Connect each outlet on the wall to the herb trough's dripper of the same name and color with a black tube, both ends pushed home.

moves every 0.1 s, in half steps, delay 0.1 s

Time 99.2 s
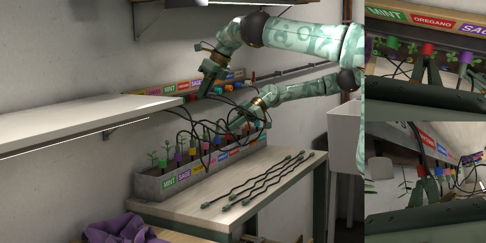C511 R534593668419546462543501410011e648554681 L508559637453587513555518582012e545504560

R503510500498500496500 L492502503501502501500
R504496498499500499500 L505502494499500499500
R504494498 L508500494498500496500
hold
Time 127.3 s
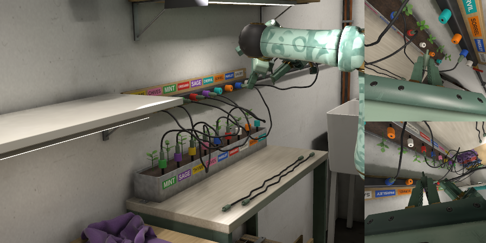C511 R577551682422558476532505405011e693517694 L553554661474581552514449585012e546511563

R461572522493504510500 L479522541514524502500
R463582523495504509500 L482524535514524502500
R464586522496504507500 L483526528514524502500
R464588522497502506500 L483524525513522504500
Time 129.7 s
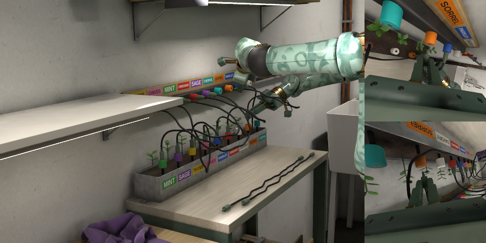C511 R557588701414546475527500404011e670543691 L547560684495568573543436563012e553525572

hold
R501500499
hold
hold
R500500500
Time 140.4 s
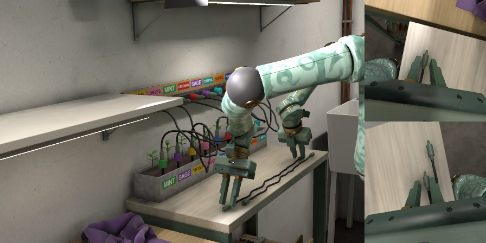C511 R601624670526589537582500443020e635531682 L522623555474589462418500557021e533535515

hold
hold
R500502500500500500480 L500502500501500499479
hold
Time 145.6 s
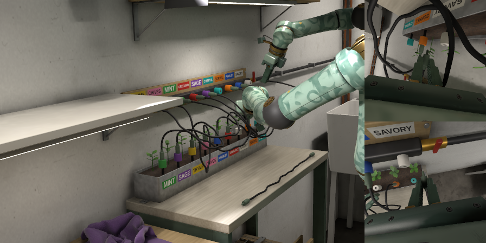C511 R577557722471588539556483581011e665497691 L555586685499545589400500499012e561560564

hold
R485502484 L482504500
R471506469 L460506499
R467508465 L452508500
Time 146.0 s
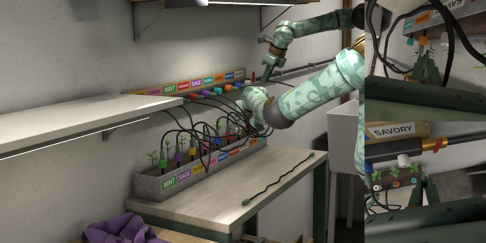C511 R577558721471588538556483581011e664497691 L554587685499545589400500499012e561560564

R470506473 L460508499
R478502488 L480512501
R486500501 L494514500
hold
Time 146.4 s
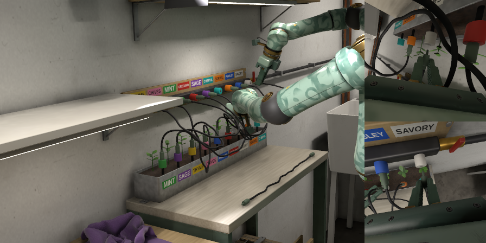C511 R571559716471588539556483581011e658497690 L546588685498545589400500499012e560557566

hold
R499498499
hold
hold
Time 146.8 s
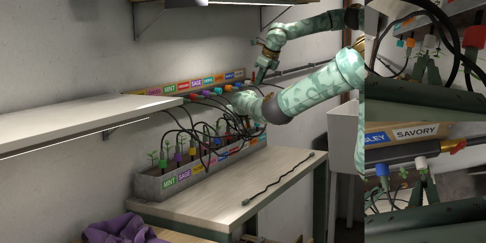C511 R570559716471588538556483581011e657497690 L546590685498546589400499498012e561557566

hold
R499500501 L500502497
R497498503 L498504496
R494498503 L500508497
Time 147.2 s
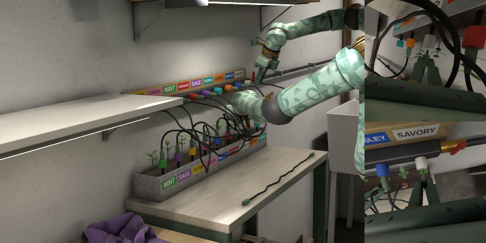C511 R569559717471588538556483581011e657497690 L546590685498546589400499498012e561557566

R490498505 L500512497
R488500508 L501514499
R486500509 L499516499
hold
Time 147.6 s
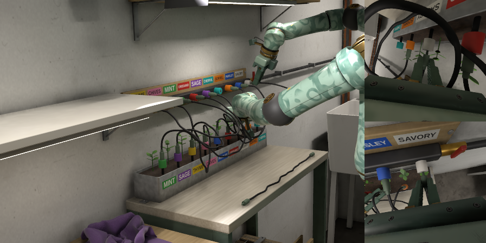C511 R568559718471588538556483581012e655498689 L546592685498545589400499498012e561558566

hold
hold
hold
R485502511503498503500 L499524501496502496500
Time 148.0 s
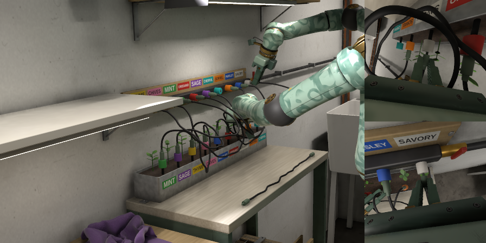C511 R568559718471588538556483581012e654498689 L546592685498545589400499498012e562558566

R478502515 L499534501494502495500
R475502518504498504500 L500540503493500496500
R471502520 L499544504491500495500
R471502520505498507500 L499546504490502493500
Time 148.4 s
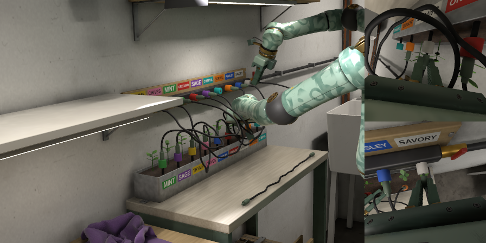C511 R567559718472588538556483581011e653498688 L546593685498544590400499498012e563558568

R470502521 L499542504490502493500
hold
hold
hold
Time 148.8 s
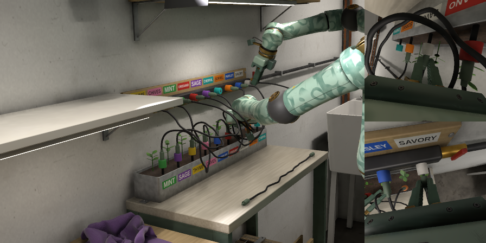C511 R567559718472588538556483581011e652499688 L546594685498545589400499498012e564557569

R471502520 L499542504
R474502520 L499544504
hold
R477502517 L499540504
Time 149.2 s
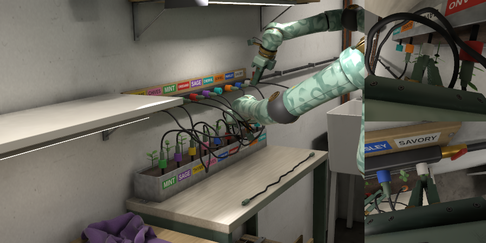C511 R567559718471588539556483581011e652499688 L546594685498545589400499498012e564557569

R488500508502498504500 L499520501496500496500
R500500500500498500500 L500500500500500497500
R503500497 L500494500
L500494500501502499500
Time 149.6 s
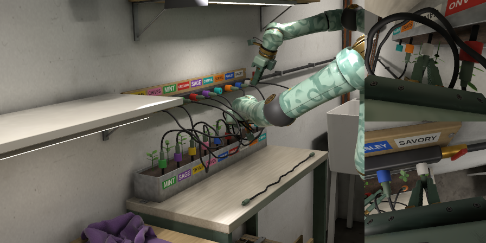C511 R567559718471588539555483581011e654498689 L546594685498545589400499498012e562559566

hold
hold
R494500503500500500500 L500498500
R488500508502500504500 L499500501501500499500
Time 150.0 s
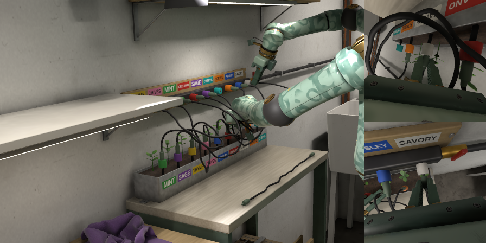C511 R567559718471587539555482581011e654498689 L546594685499546589400500499012e562558566

R483502509505498507500
R481502512508498510500
R478502515508502510500
R475502515506506508500
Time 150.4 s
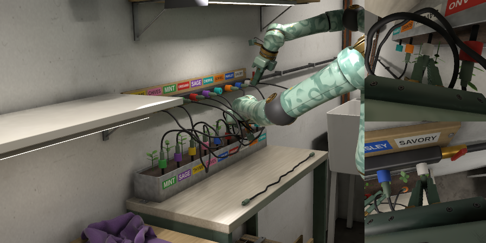C511 R567559718469586540556483581011e654498689 L546594685498545589400499498012e563558567

R477500517501506501500
R481498512497504494500
R482496514495496493500
R482496514497488497500
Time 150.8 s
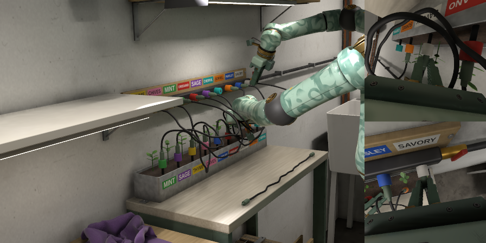C511 R566559719473588540559483579011e651498688 L546594685498545589400499498012e563558567

R484498515503484506500
R484498515511486512500
R482500514514492515500
R481500512512500516500
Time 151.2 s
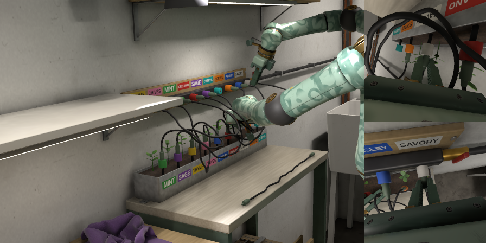C511 R566559719470588537553483583012e652499689 L546594685498545589400499498012e563558567

R481500512506504508500
R483498509500504500500
R496496502498502496500
R508496494499500499500
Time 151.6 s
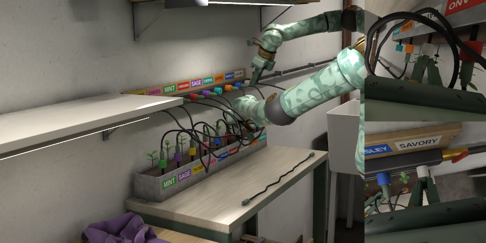C511 R566559719470587539556483581012e653499689 L546594685498546589400499498012e563558567

R511496491499500499500
hold
hold
R508496491499500499516 L497502500501500501516
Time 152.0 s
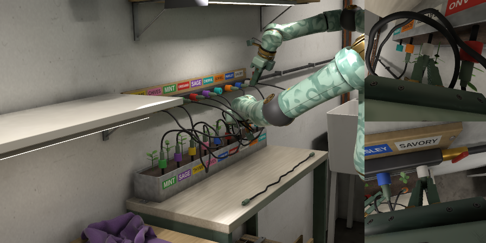C511 R566559719470587539556482581011e654498689 L546594685499546589400500499012e562558566

hold
hold
hold
hold
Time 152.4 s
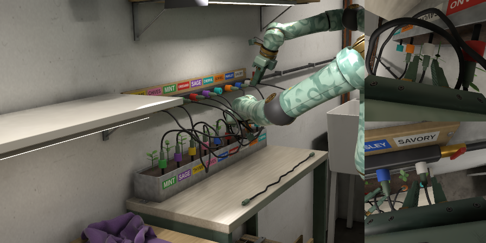C511 R568559718471587539556483581027e655498689 L546594686499545589400499499028e562558567

R499500499 L500500497
hold
hold
hold
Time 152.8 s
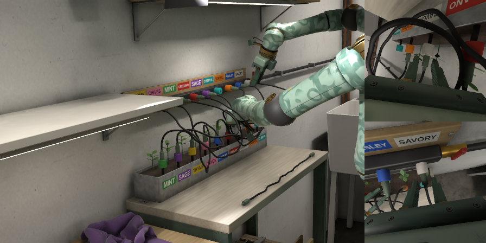C511 R567559718471588539556483581027e655498689 L546594685498545589400499499028e562558567

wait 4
R499498499
hold
hold
hold
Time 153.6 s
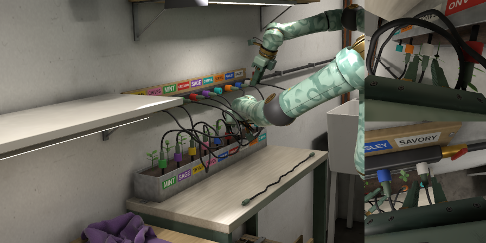C511 R567559718471588539556483581027e654498689 L546594685498545589400499499028e562558567

R518472484500504500494 L510470468499500499494
R534450466499508501493 L521440441499502499493
R546452458499516501500 L534416436497502500500
R549472461500520503500 L549406455494504500500
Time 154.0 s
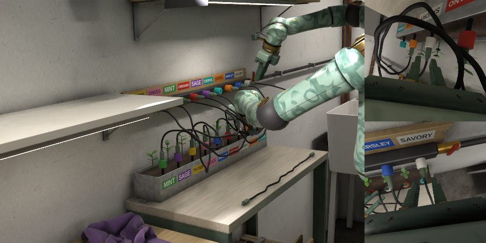C511 R571553714472587539559483579027e658494689 L548587678499547588400499499021e557559559

R549490469500524503500 L557400470493504502500
R551498470497526503500 L560400476492504503500
R551498468497526503500 L558404472489504503500
R548498468499526501500 L552412463489504503500
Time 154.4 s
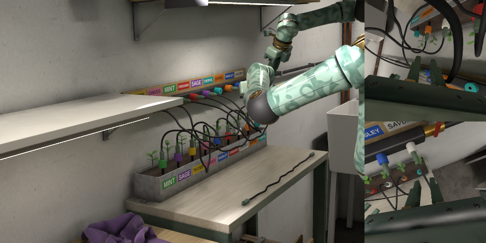C511 R581550707477587543572485568020e665490689 L559567672499551586400498500021e549554554

R545500468499528501500 L544426451486506504500
R542502471499528501500 L537442441482506505500
R540502471500526503500 L526458429479508505500
R538502473500526503500 L519470420478510507500
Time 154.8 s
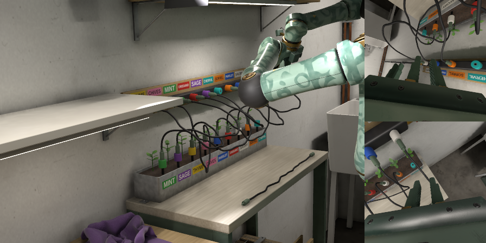C511 R591551701484587547584487552020e669489689 L567553661500560580400495504021e543542553

R535504473497526503500 L508484408475510507500
R533506473497526503500 L502496397471510509500
R533508473500526503500 L494510387469510510500
R531508474500526503500 L488520382467510510500e475466435
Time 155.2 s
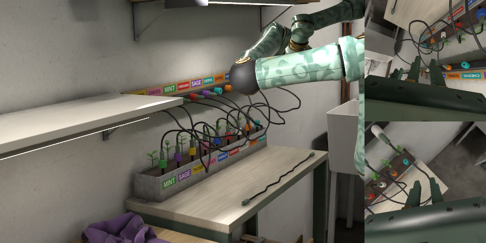C511 R598552696491587549593490536020e671488689 L568551642501573568401491511021e537532544

R530514473499526501500 L484528378465512509500e479474430
R530522473497526503500 L480534379465512509500
R528532474500526503500 L478542384465512509500
R531540474500528503500 L477548388465510512500
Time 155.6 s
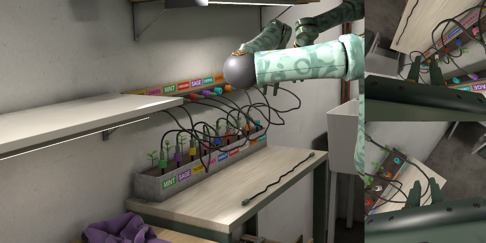C511 R603555691497587549597491520020e671488689 L564556621500585552403488519021e532527530

R531548474499526501500 L476554392465510512500
R533554473497526503500 L473560392465512509500
R533562473499526504500 L472566397465512509500
R534570471499526504500 L471572401465510509500
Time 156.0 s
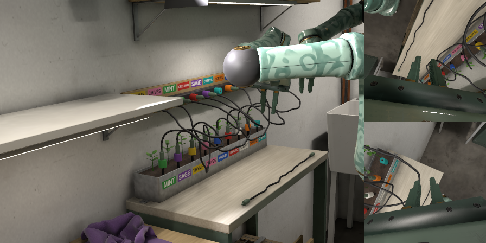C511 R611566685506587548600494499020e668492690 L558568596496596528406487531021e531523516

R531576471500526503500 L470574405467510510500
R530582473500526503500 L468578410467510510500
R527582476497526503500 L468578420467510510500
R523584480497526503500 L466578427467510510500
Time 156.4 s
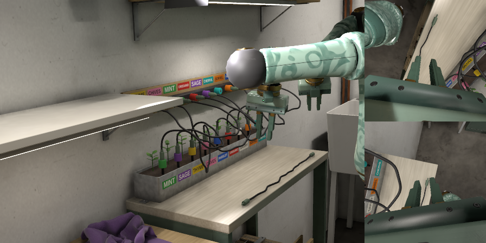C511 R617582679513587547598496480020e663500692 L551584576491599506409489540021e532524506

R516582485499526504500 L467578438467510510500
R509582490499526504500 L466578448467510510500
R499580499499526504500 L467576468467510510500
R488582508500526503500 L467576486467510510500
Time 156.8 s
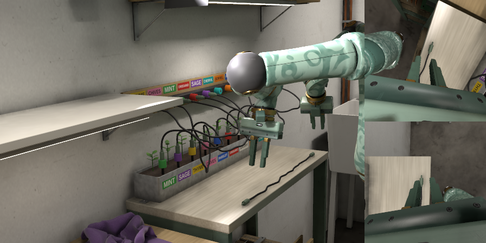C511 R620597676519588543593498464020e658512693 L545599565484598486413493548021e532526507

R478578515499524504500 L466574505467510510500
R474572517499522504500 L468568512471508509500
R484546512500514503500 L481542509483506507500
R493516505500506503500 L493514505494502503500
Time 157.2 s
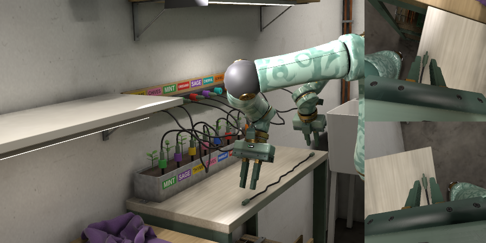C511 R616614679525589539585499447020e653524691 L538614564476590464416500555021e532532522

hold
hold
hold
L500500500
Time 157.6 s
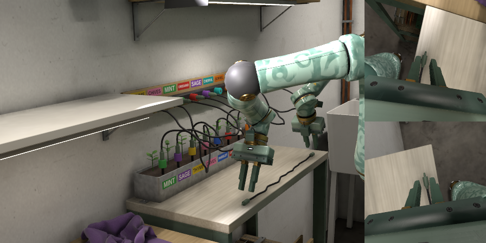C511 R615616679525589538583500445020e652526691 L537616565475589462417500556021e532532525

R500506500 L501508499
R500518500500502500500 L501522499500502500500
R500528500 L500532500
R500532500 L500532500
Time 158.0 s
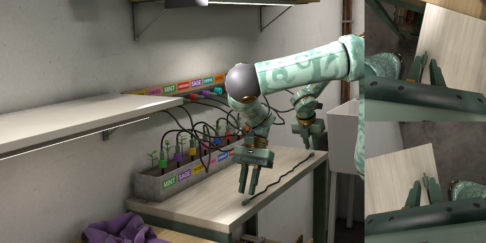C511 R615618679525589538583500444020e652527691 L537618565475589462417500556021e533534525

R500528500 L500528500
R500522500 L501522501
R500514500 L501514501
hold
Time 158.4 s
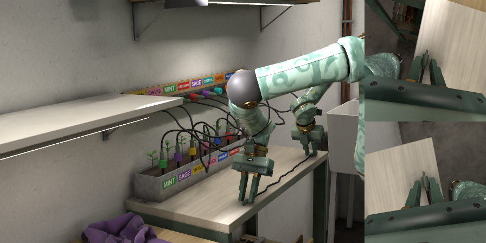C511 R615625680525589538583500444020e651531690 L537625565475589462417500556021e534538526

R501502499
hold
hold
R501500499500500500480 L500502500500500500479
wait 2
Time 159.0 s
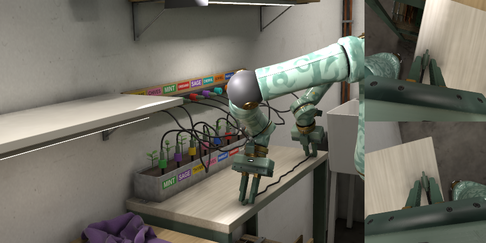C511 R615625680525589538583500444012e650532689 L537625565474589462417500556013e534538527

hold
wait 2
R499456499493502507500 L500458500503506500500
R498412496488506513500 L500412503507514501500
R500394494484510521500 L509388514509520502500e488430478
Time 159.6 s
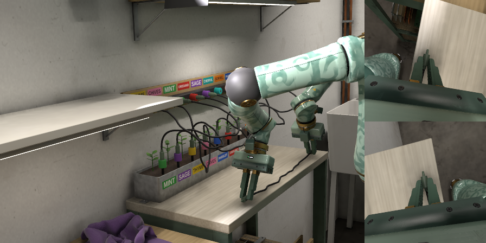C511 R615619680523591535582502443011e652530691 L537620565473590465419499559012e533536526

R503398494481512524500 L520390523506522503500e491436489
R500404494482512526500 L526394534506524503500e496440507
R500410494480512528500 L529400540507524501500e498436511
R501410496479512529500 L532400545509526502500e501438517
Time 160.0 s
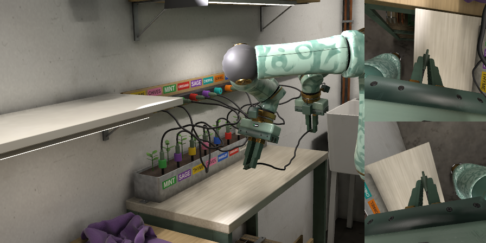C511 R615601679511597524577507437011e669519695 L540600570468591473428495569012e531523523

R501410496477512528500 L535402545509526502500e505440524
R501412496477512528500 L537404549509528502500
R500414497478512531500 L535406553510528501500
R496416502478514531500 L531412558510528501500
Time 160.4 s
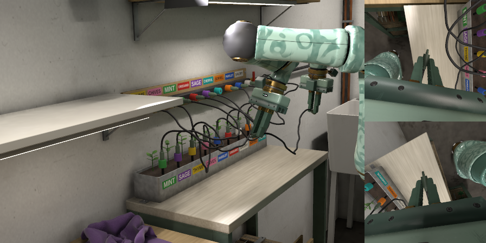C511 R615580678489599507568513428011e688515695 L548577581462592488445488583012e532510528

R492422503479512529500 L526420561510526501500
R485426508479512529500 L518430567511526502500
R479430511478512531500 L511438572511528502500
R474436517478514531500 L505448578511528502500
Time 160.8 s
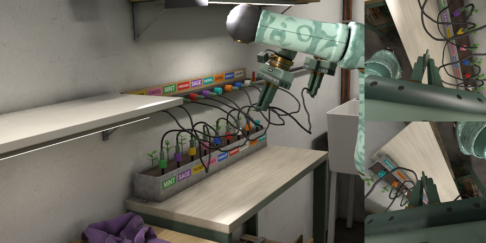C511 R613566679470595496560515421011e701515692 L552563593460592501460482590012e535499533

R470442521478512531500 L499456585511528502500
R462448527478512531500 L489468593511528502500
R455454532478512531500 L482478600511528502500
R450464538479514529500 L474490603511528502500e506526541
